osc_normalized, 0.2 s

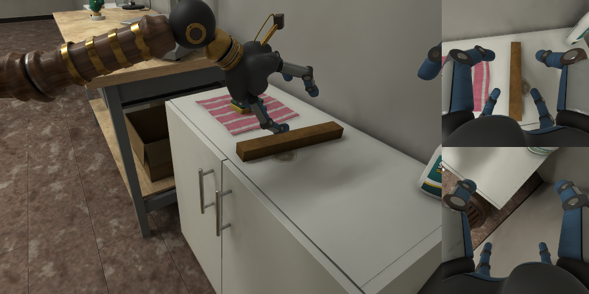R 764 -278 295, 1 2 -100, -3 -100 -2, 195, tips 0 -110 179, 109 0 179, 0 109 179, -109 0 179. L 783 101 138, 76 -11 -64, 35 -77 54, 119, tips 0 69 179, 69 0 179, 0 -70 179, -69 0 179. Camera 354 -333 414, 41 71 -57, 86 -50 0

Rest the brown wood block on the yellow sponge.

[0.000, 0.000, 0.000, 0.000, 0.000, 0.000, -1.00, 0.000, 0.000, 0.000, 0.000, 0.000, 0.000, 0.000, 0.000, 0.000, 0.000, 0.000, 0.000, 0.018, 0.000, -0.029, 0.000, 0.000, 0.000, -0.13, 0.000, -0.039, 0.000, -0.040, 0.000, 0.000, 0.000, 0.035, 0.000, 0.041, 0.002, 0.000]
